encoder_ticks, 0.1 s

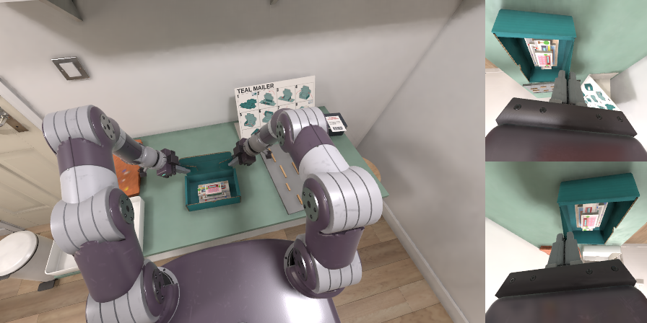R joints -1 23 58 65 62 39 -143, 505 -54 149, 17 56 -81, -98 1 -20, 7. L joints 10 46 11 99 65 40 -161, 501 138 151, 17 -56 -81, 98 0 20, 7. Torso joints 756. Base. Head -10 54. Camera 14 -12 842, 57 -10 -81, -17 -98 0
2032,2314,2704,2788,2752,2494,421,7,2164,2575,2171,3172,2785,2499,219,7,756,0,0,2048,1935,2667

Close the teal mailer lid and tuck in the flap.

2030,2313,2706,2787,2755,2490,419,0,2159,2577,2170,3170,2783,2493,226,0,756,0,0,2048,1935,2667
